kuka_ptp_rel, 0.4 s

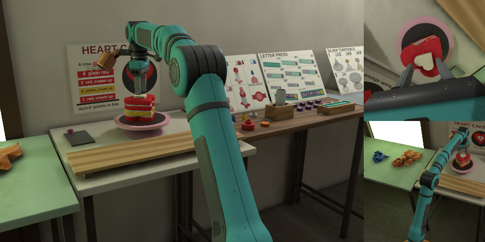R joints 6 29 59 0 92 -57, 930 -97 179, 0 0 -100, -77 64 0, 57. Camera -282 360 460, 84 -45 -30, -47 -88 -1

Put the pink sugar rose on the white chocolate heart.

PTP_REL {A1 -4.30, A2 2.87, A3 -4.63, A4 0.02, A5 1.70, A6 -5.38}
